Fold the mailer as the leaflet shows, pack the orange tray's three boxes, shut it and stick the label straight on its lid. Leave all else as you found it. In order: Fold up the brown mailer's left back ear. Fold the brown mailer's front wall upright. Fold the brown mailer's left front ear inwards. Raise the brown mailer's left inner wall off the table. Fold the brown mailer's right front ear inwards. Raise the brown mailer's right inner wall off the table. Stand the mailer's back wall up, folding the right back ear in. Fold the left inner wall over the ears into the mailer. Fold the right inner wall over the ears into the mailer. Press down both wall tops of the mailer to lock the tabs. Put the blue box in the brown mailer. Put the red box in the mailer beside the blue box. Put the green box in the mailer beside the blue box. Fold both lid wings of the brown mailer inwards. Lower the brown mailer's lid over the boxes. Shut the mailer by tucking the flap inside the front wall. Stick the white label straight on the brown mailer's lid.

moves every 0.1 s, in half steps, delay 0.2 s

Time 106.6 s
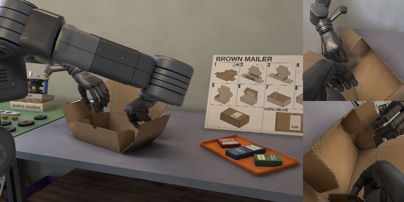C513 R487594550519593530429492570000t517534607i520548607m507545562r490543556l478541551e506534445 L443579579522598499433516572040t515480624i521428625m504424625r487420622l472418609e343523598

L495494523499500487500
hold
hold
hold
L503540503e513510499
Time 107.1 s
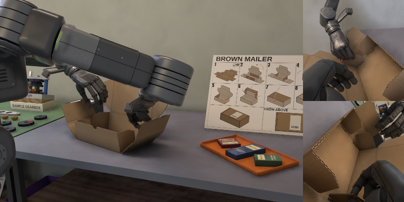C513 R487594550519593530429492570000t517534607i520548607m507545562r490543556l478541551e506534445 L442578586532595497435524572049t515485624i521421626m504421625r487420622l472418609e338525596

L509576506
L516580500
L523548487
L530520476
R497508497498498502500 L529508472
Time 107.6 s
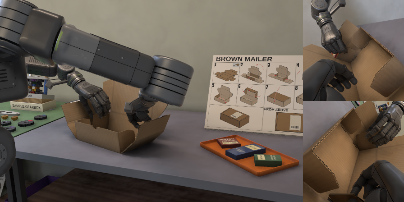C513 R487594550519593530429492570000t517534607i520548607m507545562r490543556l478541551e506534445 L444590586532595497435524572049t515485624i521421626m504421625r487420622l472418609e341530595

R495510495492498506500 L518504475
R491512494486500515500 L502508484
R490516491479500522500 L491514488
R488520489476500525500 L490514490
R488522489473500529500 L494508492
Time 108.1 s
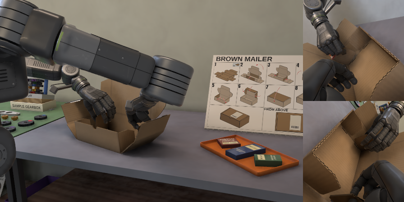C513 R486595549513596525429491570000t517534607i520548607m507545562r490543556l478541551e506534446 L448593581532595498435524572050t515486624i521421626m504421625r487420622l472418609e346533595

R490524490473500527500 L495494497
R492518492481498518500 L487458503
L478422507e472456514
Rt504514490i504484487 L468406513497496503500e462442516
L460412513496490507500
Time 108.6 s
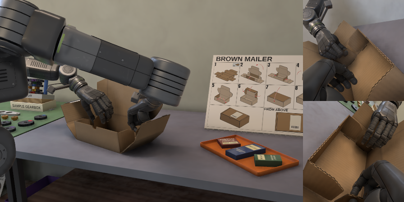C513 R484597547496600509430491571000t516534607i520548607m507545562r490543556l479541551e505536452 L446590580532595498435524572050t515486625i521421626m504421625r487420622l472418609e344532595

L448428523493482513500
L438440531492474517500
L430452537491472521500
L430456539491472521500
L434466538492474517500
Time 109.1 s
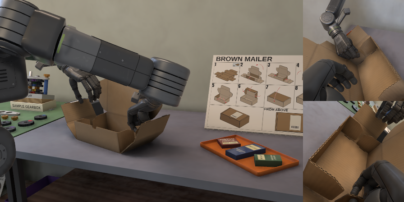C513 R484597547496600509430491571000t516534607i520548607m507545562r490543556l479541551e505536452 L434572586523597497423520561050t515486625i521421626m504421625r487420622l472418609e332519597

L440476538493478513500
L448490538494486509500
L455504535496492507500
L459516536e474492490
L462520532
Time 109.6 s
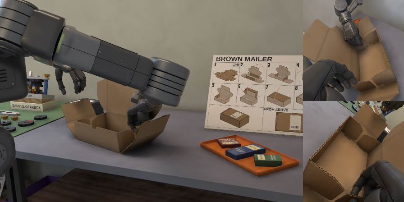C513 R484597547496599509430491571000t516534607i520548607m507545562r490543556l479541551e505536452 L418566595513599494412514545050t515486625i521421626m504421625r487420622l472418609e319513594

L477514521
L490506508
R495516493
hold
hold
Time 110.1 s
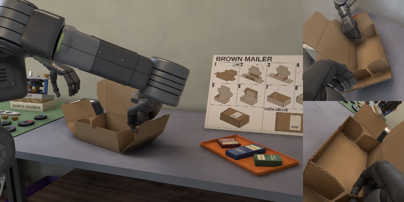C513 R484597547496599509430491571000t516534607i520548607m507545562r490543556l479541551e504536452 L412569600511599494411513544050t515486625i521421626m504421625r487420622l472418609e315512592

hold
hold
L502498498
hold
hold
L502498500
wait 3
Le498516498
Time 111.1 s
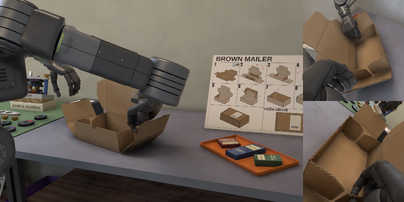C513 R484597547496600509430491571000t516534607i520548607m507545562r490543556l479541551e504536452 L412569601511599494411513544050t515486625i521421626m504421625r487420622l472418609e315512592

Le495532493
Le499536494
Le496536491
Le500536492
Le500540490
Le502538490
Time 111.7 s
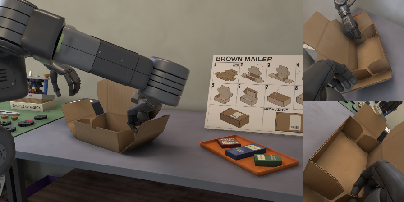C513 R484597547496600509430491571000t516534607i520548607m507545562r490543556l479541551e505536452 L412569601511599494411513544050t515486625i521421626m504421625r487420622l472418609e315518591

Le506540491
Le507544489
Le509546488
Le512550484
Le514552483
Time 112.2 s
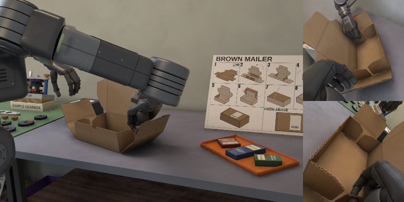C513 R484597547496599509430491571000t516534607i520548607m507545562r490543556l479541551e505536452 L412569601511599494411513544050t515486625i521421626m504421625r487420622l472418609e316528589

Le516548483
hold
hold
hold
L482518516
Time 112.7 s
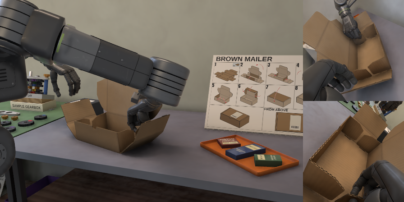C513 R484597547496600509430491571000t516534607i520548607m507545562r490543556l479541551e504536452 L412569600512599494411513544050t515486625i521421626m504421625r487420622l472418609e319539585

L468536532
L471550528
L487550513
L498552502
L505546495502502502500
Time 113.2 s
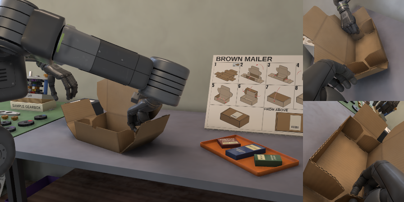C513 R484597547496600509430491571000t516534607i520548607m507545562r490543556l479541551e504536452 L408576605511599494411513544050t515486625i521421626m504421625r487420622l472418609e316540583

L522510483505510507500
L537472472509518514500
L550450462511520515500
L553454457509518514500
L556462453506518510500
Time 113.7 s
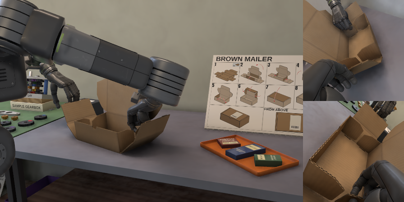C513 R484597547496600509430491571000t516534607i520548607m507545562r490543556l479541551e504536452 L412580602505600497415506552050t515486625i521421626m504421625r487420622l472418609e324542586

L558472452503516507500
L561482450503516505500
L558490452503514503500
L539494466503510503500
hold
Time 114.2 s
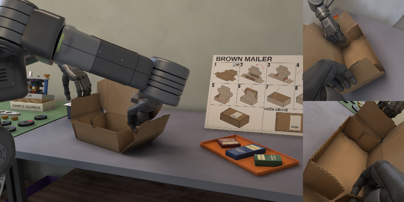C513 R484597547496600509430491571000t516534607i520548607m507545562r490543556l479541551e504536452 L424573592498600501422498562050t515486625i521421626m504421625r487420622l472418609e337543589

Lm500499501
hold
Ri504483485
hold
hold
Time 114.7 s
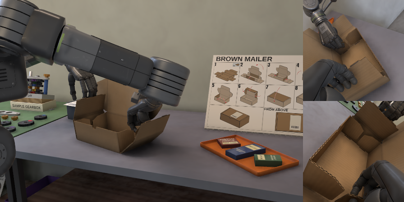C513 R484597547496600509430491571000t516534607i520548607m507545562r490543556l479541551e504536452 L429572588497600503424496565050t515486624i521421626m504420626r487420622l472418609e343543589

L498500500
Lm500500499
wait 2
L516504485490500490500
L531512470480500479500
L537524461476500472500
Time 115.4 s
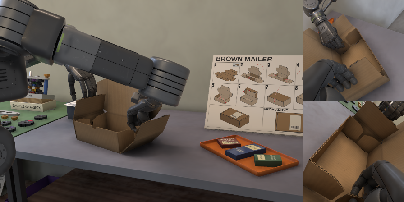C513 R484597547496600509430491571000t516534607i520548607m507545562r490543556l479541551e504536452 L429572588497600502424496565050t515486624i521421626m504421625r487420622l472418609e342544589

L535532465474500470500
L529544472475500468500
L524552477474500470500
L518558484478500472500
L513556489482500480500i500497500
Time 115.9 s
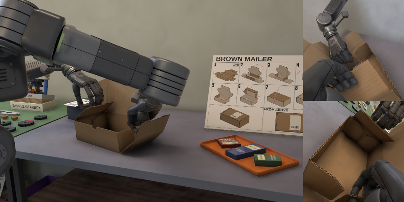C513 R484597547496600509430491571000t516534607i520548607m507545562r490543556l479541551e504536452 L438580579521596481428528563049t515486624i521423625m504421625r487420622l472418609e341553583

L510550492497500495500i500497500
L510540492511500513500
L510528492523500526500m500500501
L508518492526500530500i500501500
L506514493528500531500
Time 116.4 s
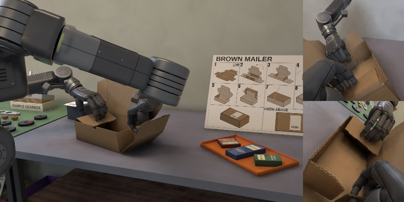C513 R484597547496600509430491571000t516534607i520548607m507545562r490543556l479541551e504536452 L441591577527594477429535562051t515486624i521420625m504420625r487420622l472418609e342560576

L506512493526500530500
L505508497518500520500m500501500
L502502498
hold
Lm500501500
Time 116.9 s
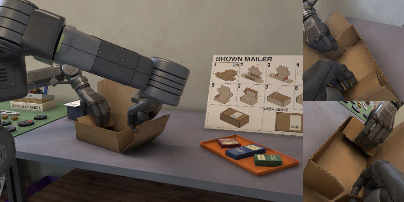C513 R484597547496600509430491571000t516534607i520548607m507545562r490543556l479541551e504536453 L442594576505600496425507566051t515486625i521421625m504420625r487420622l472418609e349556581

hold
L498504500502500502500i500505500r500505500l500506500
L498510502505500507500
L498516502508500510500t500493500i500503500m500502500r500505500
L497520503508500508500t500492499
L496522501508500508500t500492499i500502500m500503500r500503500l500502500
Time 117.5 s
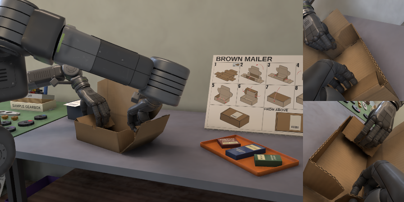C513 R484597547496600509430491571000t516534607i520548607m507545562r490543556l479541551e504536453 L441595576503600497425505566049t515486625i521423625m504421625r487424622l472423609e349556581

L496524501508500508500t500493499i500504499m500504499r500504500l500503500
L498520502503500505500t500493499i500506499m500504499r500502500l500503500
L497512503497500497500t501492499i500506499m500504499r500502500l500503500
L498506502494500492500t501492499m500503500r500502500
Lt501491499i500504500m500503500l500502500
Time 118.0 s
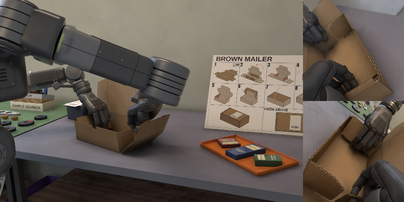C513 R484597547496600509430491571000t516534607i520548607m507545562r490543556l479541551e504536453 L440600577497600503425496566036t515478624i521428624m504425625r487429622l472427609e351556581

Lt501490499i500505500m500503500r500502500l500502500
L500502498t501488498i500506499m500503500l501502500
Lt501487498i499507499m500503500r500502499l501503500
Lt501485497m500504500r500502499l500503500
Lt501488497
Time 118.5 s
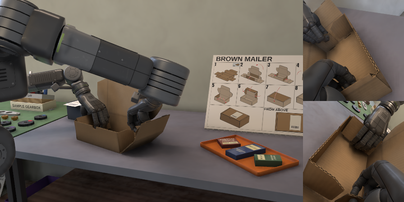C513 R484597547496600509430491571000t516534607i520548607m507545562r490543556l479541551e504536453 L440601578500600500424500566029t516475624i521432625m504430624r487431622l472430609e349556580

Lt500492498i500503499m500501499
Lt500495499i500501499r500499501
Lt500496500i500502500
L500500498t501484496i500508498m500503499r500501500
L498500500498502500500t502478494i500511497m500504499r500503499
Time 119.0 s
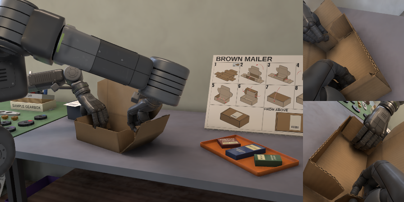C513 R484597547496600509430491571000t516534607i520548607m507545562r490543556l479541551e504536452 L440601578500600500425499566027t515474624i521433625m504431624r487432621l472433609e349556580

L496500501t502476493i500512497m500506499l500501500
L498500502498504500500t502477493i499512497r500502500l500502500
L498498500t502478493i499513496m501507498r500503500
L498496500500504498500t502478492i499515495m501508498l501502500
L496496501t502478492i500516495r501504499l501502500
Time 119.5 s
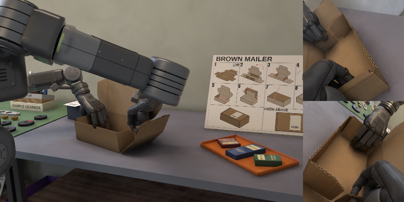C513 R484597547496600509430491571000t516534607i520548607m507545562r490543556l479541551e504536452 L439601579499600500425499566020t515469623i521435625m504434624r487433621l472434609e349556580

L496496501t502477491i500517494m500508497r501504499l500502500
Lt502477492i500518494m500509497r500505499l500502500
Lt502477491i499519493m500510496
Lt502476491i499520493m500511496l500502500
Lt502475490r501505498
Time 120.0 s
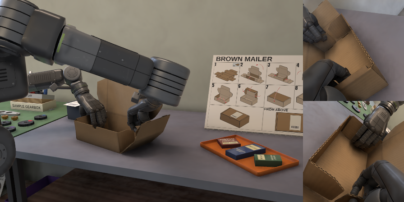C513 R484597547496600509430491571000t516534607i520548607m507545562r490543556l479541551e504536452 L438601579500600500426500568014t516465622i521436625m504435625r488436621l472437609e348556580

hold
Lt502473488i498520491r501506498
hold
L498496500t503472487i499521491m501511495r500505498
hold
L500496500
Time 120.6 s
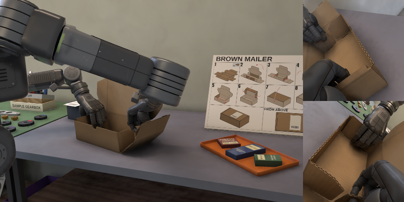C513 R484597547496600509430491571000t516534607i520548607m507545562r490543556l479541551e504536452 L438601579500600500427500568012t516465623i520438625m504437625r488437621l472438609e348556580

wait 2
L501498496t501483493i498513495m500507497r500503499
L503498495500498500500t500497499i500502499m500501499r500501500
L506500493500496500500t500501500i500499500m500499500r500499500l500499500
L508500492i501499500m500498500r500498500l500498500
L506500491498496498500t500499499i500498500m500498500r500498500l500497500
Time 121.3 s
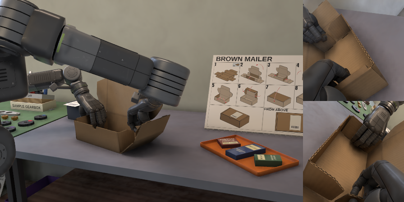C513 R484597547496600509430491571000t516534607i520548607m507545562r490543556l479541551e504536452 L438601579499600500426499567016t516467623i522437625m504436625r487437621l472439609e349556580

L506502491498496500500t500498499i500498500m500498500r500497500l500497500
L504502493500496500500t500501499i500494500m500495500r500494500l500491500
L503502495t500502500i499494500m500494500
Lt500501500m500495500l500494500
Lt500500501i499499500m500497500
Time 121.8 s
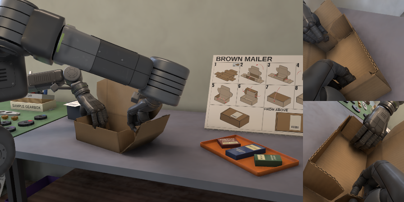C513 R484597547496600509430491571000t516534607i520548607m507545562r490543556l479541551e504536452 L440601577500600500424500565027t516475624i522433625m504432625r487432621l473433609e349557580

Lt500500501m500500501
Lt500495500i500502500m500501500r500504500l500504500
L498500502t501483496i500507498m500504499r500503500
L495500503500502500500t503471490i499514496m500507497
L495498503t504462485i499518495m500509497r501505499
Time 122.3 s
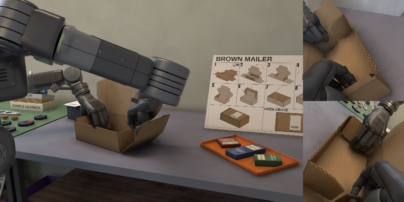C513 R484597547496600509430491571000t516534607i520548607m507545562r490543556l479541551e504536453 L440601577500600500424500565033t515477625i521430625m504428625r487431621l473430609e349557580

L498494502t503467486
L502492498498502498500t502470487i500516495m500506499r500504499l500503500
R495516495495500505500 L504492499498504498500i500517494m500507499r500503500l500504500
L502492498t502472488i499518494m500508498l500505500
L502492500500504500500t502472487i499518493m500508497r500502500
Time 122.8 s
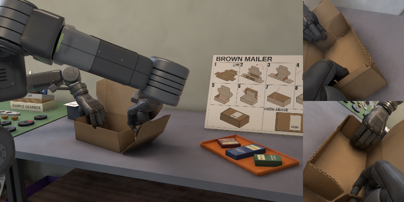C513 R484597547496600509430491571000t516534607i520548607m507545562r490543556l479541551e504536452 L438602578500600500425499566012t516464622i521437624m504436623r488435620l473432609e347556580

L502492498t502472487i499519493m500508497r500503499l500503500
Lr500504499
Li499519492m501509497l500502500
Lt501473487
hold
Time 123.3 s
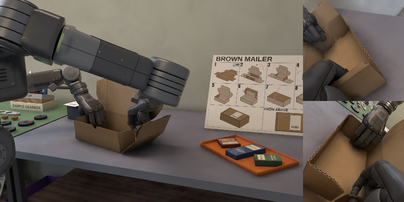C513 R484597547496599509431490571000t516534607i520548607m507545562r490543556l479541551e504536452 L437601579499600500426499568007t517461622i521440624m504439623r488438620l473438609e348556580

Rt504511494i503486489
Rt501504498i501495497
R493514494t500499500i500500501
R495512495t500498500i500501500
R497508495t500497500i500502500 Lt500474488r500503499
Rt501497500
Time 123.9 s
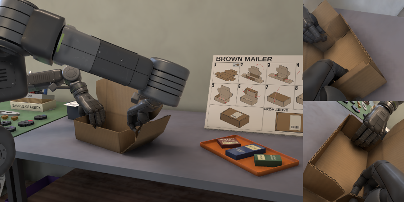C513 R483597547495600509431491571000t515534606i520548607m507545562r490543556l478541551e504536452 L437601579499600500426499568006t517461622i521440624m504439624r488439620l473439609e348556580

R499498496498500500500t501494500i499507501m500500502r500499501l501499501 Lm500509496
R500466490506504493500t501489501i498516501m500498508r500500503l501499504
R500434482513508487500t500486500i498518500m500499507r500499504l500499503e522460456 Lt500477489i499519492m500509495
R501412478514510485500t500489500m500500506r500497505l500499506
R499412477508510492500t500498499i499505500m500500505r500498505l500499504
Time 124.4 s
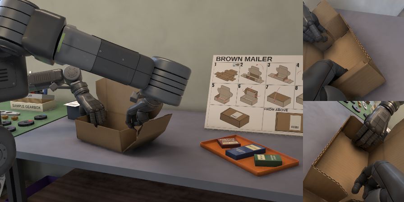C513 R484594546498599510431491572014t516523607i518561608m507544567r490543558l479540553e505535451 L438601579500600500426500568005t516459622i521440624m504439624r488439620l473439609e348556580

R500412484501510504500t500504499m500499505r500499504l501499504
R500422490493510513500t501506499
R501448496493506513500t501506500r500500502
Rr500500502l500500501 Lt499478489m501510495r501504499
L498498500
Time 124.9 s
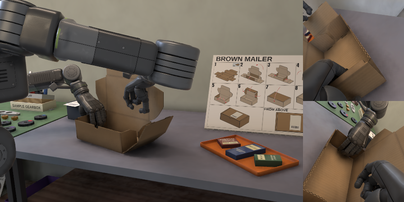C513 R484574542499599512438490578020t517521606i517569608m507543574r490540564l479539559e509525442 L438601579500600500426500568005t516460622i522440625m504440623r488439620l473439609e348556581

hold
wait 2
Lt499479491r500504498
R496498499
hold
Lt499476489i497520491m500512494l500502500
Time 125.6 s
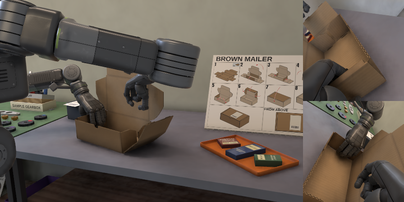C513 R484573542497599512438489578017t517524606i517569608m507543574r490540566l479539560e509524442 L438601579500600500426500568005t516460622i522440624m505440623r488440620l473439609e348556581

hold
hold
hold
Rt500499501i500501502m500500501 Lt500477490i504522491r500501500
Rt501494509i499509511m499501512r500500503l501500501
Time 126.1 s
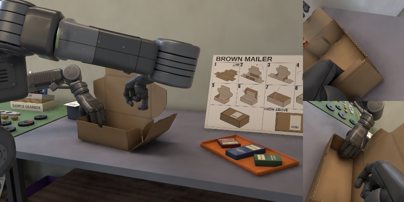C513 R484573542497599512438489578017t517524606i517569608m507543574r490540566l479539560e509524442 L438601579499600500426499568004t515460622i516440624m504441623r488442619l473441609e348556581

Rt502482517i501522517m498511532r499501525l501498514
Rt500471515i503528513m498540546r497527550l499510538
Rt500472507i504521505m498559536r497556549l493542546 Lt498476489i498520491r500503499
Rt498482500i503510500m500550516r499556527l492562527
Rt497492499i502506499m500523501r500539505l495549504
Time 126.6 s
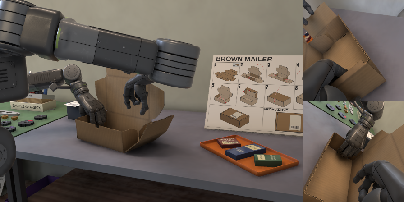C513 R484573542498599512438489578053t518506623i517593625m504556610r489543596l480537579e509524442 L438601579500600500426500568004t516460623i522441625m504441623r488441620l473441609e348556581

Rm500508499r500517498l499525493 Li504521490m501512494
Rr500509498l500510495
hold
hold
hold
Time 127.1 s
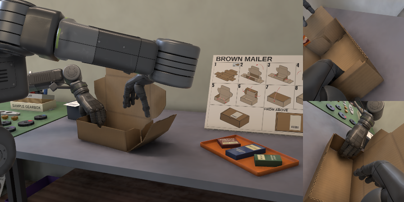C513 R484573542497599512438489578096t515488623i521604625m504605625r487605622l472600604e509524442 L438601579499600500426499568003t514460622i516441624m504442623r488442620l473441609e348556581

hold
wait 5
R533484471499504504500t500508502i500498501m500498500r500496500l500497502
R569470442500506508500t500514502i500492501m500492500r500491500l500493504 Li503522489m501512493
R588464428502508509500t500516501i500489500m500488500r500487500l500490505e499476422
R581472430502508509500t500512500i500489500m500488500r500487500l500491504 Li501521490
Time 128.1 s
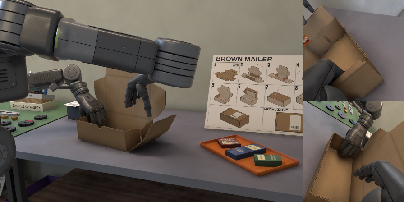C513 R488572539496599511439489579096t515492624i521602625m504605625r488604621l472601604e509524441 L438601579500600500426500568003t514460622i517441624m504442623r488442620l473441609e348556581

R571486440t500510500i500490500m500488500r500487500l501491502 Lt499475488i496515493l500502499
R561504450499502504500t500506500i500489500m500488500r500487500l501490501
R550516460t500506500i500490500m500489500r500495500l500494500 Li501519491
R542520467i500497500m500495500r500495500l500496500
R524514477t500499500m500500499 Li498518492
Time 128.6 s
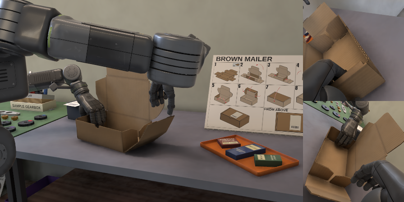C513 R506568524491599513444484581058t515510625i521583626m504584626r488583621l473584609e509520426 L438601579499600500426499568003t514460622i520442624m505442623r488442620l473442608e348556581

R509504490t500507499i500496499m500498499l500499500 Li495513494
Rt500501500i500498500m500498500
Rt500506499i500497499 Lt501475489i498517493
Rt500499500i500501500
hold
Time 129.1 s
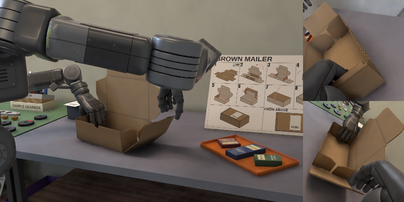C513 R511571520491599513444485581048t515516624i521579625m504580625r488580621l473582609e508521423 L438601579499600500426499568003t515461622i521442624m505442623r488442620l473442608e348556581

Li500519491l501500500
hold
R496496501 Li498518491
Lt500474488i495514494l499500500
hold
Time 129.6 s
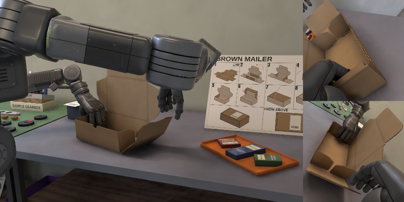C513 R511571520491599512444485581049t515515624i521579625m504579625r488580621l473582609e508521423 L438601579499600500426499568003t516461623i525443624m505442623r488441620l474441609e348556581

Lt501475488i498517492m499512492l500501500
hold
hold
Re496516499 Li499519491
Re492532500
